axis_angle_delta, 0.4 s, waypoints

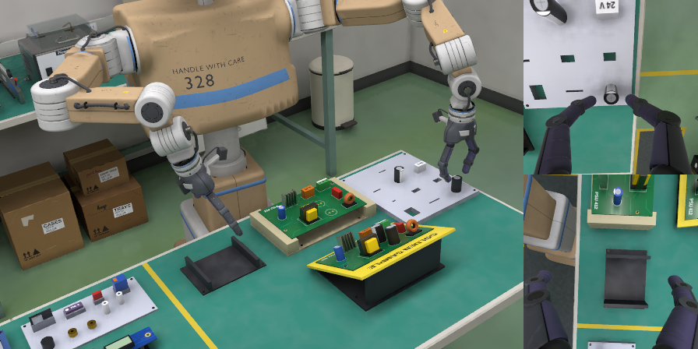R 393 -138 113, -8 33 -94, 98 19 -2, 126, tips 0 -91 135, 0 90 136. L 441 459 63, 0 0 -100, -18 98 0, 43, tips 0 30 146, 0 -30 147. Base. Camera 1539 -429 898, -81 28 -51, 38 92 -8

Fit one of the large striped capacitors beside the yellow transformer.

right position: 0.0 0.0 0.0; thumb: 0.0 0.0 -0.1; index: 0.0 0.1 0.0
left position: 0.0 0.0 -1.4; rotation: 0.03 0.02 1.00 0.5; gripper: 2.9; thumb: 0.0 -0.8 0.0; index: 0.0 0.8 0.0
base: 0.0 0.0 0.0
